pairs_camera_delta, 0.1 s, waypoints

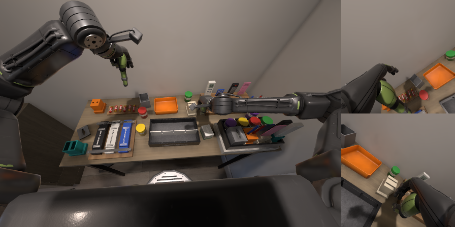R 170 -17 638, 1 52 85, -6 -85 52, 14, tips 15 32 124, 23 61 125, 6 61 125, -10 40 65, -21 39 59. L -176 -164 466, 0 56 83, 6 83 -56, 96, tips 15 12 123, 23 -106 124, 6 -106 125, -10 -40 67, -21 -39 59. Base. Head -3 56. Camera 620, 0 -56 -83

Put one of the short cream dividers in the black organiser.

R: position x=+26 y=-14 z=+8 rotation rx=+0.9 ry=+0.8 rz=+0.2 grip=+1 thumb thumb_x=+0 thumb_y=+0 thumb_z=+0 index index_x=+0 index_y=+0 index_z=+0 middle middle_x=+1 middle_y=+1 middle_z=+0 ring ring_x=+0 ring_y=+0 ring_z=+0 little little_x=+0 little_y=+0 little_z=+0 | L: position x=-1 y=+0 z=+0 thumb thumb_x=+0 thumb_y=+0 thumb_z=+0 index index_x=-1 index_y=+0 index_z=+0 middle middle_x=+0 middle_y=+0 middle_z=+0 ring ring_x=+0 ring_y=+0 ring_z=+1 little little_x=+0 little_y=+0 little_z=+0 | base forward=+0 left=+0 turn_left=+0.0 | head pan=-0.1 tilt=-0.6
